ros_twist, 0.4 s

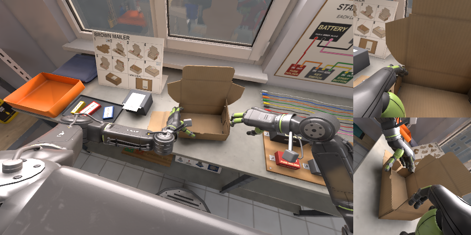R 433 -153 130, 26 12 -96, 29 94 20, 54, tips 15 12 124, 23 81 125, 6 82 125, -10 40 66, -21 39 60. L 447 66 65, 48 -52 -70, -79 -60 -10, 96, tips 15 29 113, 21 -120 115, 7 -123 114, -13 -125 110, -28 -113 96. Base. Head 16 54. Camera 91 19 594, 56 16 -81, 28 -96 0

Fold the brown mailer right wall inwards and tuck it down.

right_twist: {linear: {x: 0.002, y: 0.026, z: -0.003}, angular: {x: 0.02, y: 0.10, z: 0.16}}
right_gripper: {position: 0.054}
right_thumb: {thumb_x: 0.000, thumb_y: 0.006, thumb_z: 0.000}
right_index: {index_x: 0.000, index_y: -0.004, index_z: 0.002}
right_middle: {middle_x: 0.000, middle_y: -0.002, middle_z: 0.000}
right_ring: {ring_x: 0.000, ring_y: 0.000, ring_z: 0.000}
right_little: {little_x: 0.000, little_y: 0.000, little_z: 0.000}
left_twist: {linear: {x: 0.000, y: 0.000, z: 0.000}, angular: {x: 0.00, y: 0.00, z: 0.00}}
left_gripper: {position: 0.096}
left_thumb: {thumb_x: 0.000, thumb_y: 0.000, thumb_z: 0.000}
left_index: {index_x: 0.000, index_y: 0.000, index_z: 0.000}
left_middle: {middle_x: 0.000, middle_y: 0.000, middle_z: 0.000}
left_ring: {ring_x: 0.000, ring_y: 0.000, ring_z: 0.000}
left_little: {little_x: 0.000, little_y: 0.000, little_z: 0.000}
cmd_vel: {linear: {x: 0.000, y: 0.000}, angular: {z: 0.000}}
head: {pan: 0.00, tilt: 0.00}
